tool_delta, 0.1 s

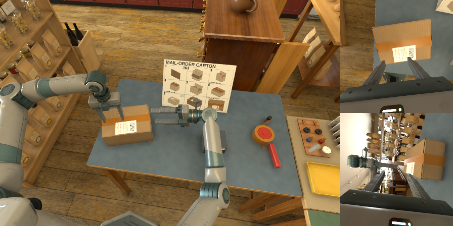R -83 793 524, -98 15 11, 15 99 -2, 80. L -298 816 529, 1 100 -3, 99 -1 15, 80. Base. Camera 1029, -1 82 57, 100 2 0

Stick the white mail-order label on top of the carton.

R500500500500500500500 L499437472501499500500 B500500500
